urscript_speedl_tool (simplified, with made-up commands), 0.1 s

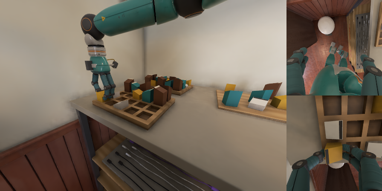R -165 132 374, -1 100 0, 82 1 -57, 33, tips 0 -25 145, 12 25 146, -12 25 146. L -236 -90 15, -1 100 1, 71 0 70, 126, tips 0 75 145, 12 -74 147, -12 -74 147. Base. Head -26 20. Camera 976, 0 34 94, 100 0 0

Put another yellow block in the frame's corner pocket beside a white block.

right: speedl(in_tool([0.000, 0.000, 0.000, 0.00, 0.00, 0.00]), a=5)
right: rq_move(217)
right: set_thumb([0.000, -0.050, 0.020])
right: set_index([0.000, 0.040, 0.010])
right: set_middle([0.000, 0.040, 0.010])
left: speedl(in_tool([0.000, 0.000, 0.000, 0.00, 0.00, 0.00]), a=5)
left: rq_move(0)
left: set_thumb([0.000, 0.000, 0.000])
left: set_index([0.000, 0.000, 0.000])
left: set_middle([0.000, 0.000, 0.000])
set_base([0.000, 0.000, 0.00])
set_head([0.00, 0.00])
